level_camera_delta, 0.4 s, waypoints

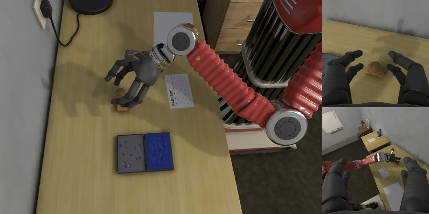R 136 301 700, -16 39 -91, -93 24 27, 126, tips 18 -74 147, 18 74 147, -18 74 147, -18 -74 147. L -93 649 415, -72 65 -24, -31 0 95, 60, tips 18 38 147, 18 -38 146, -18 -38 147, -18 38 147. Camera 730, 4 87 49, 100 -5 0

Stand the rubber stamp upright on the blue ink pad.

R500500500 L500499500500500500481t500489500i500511500m500511500r500489500
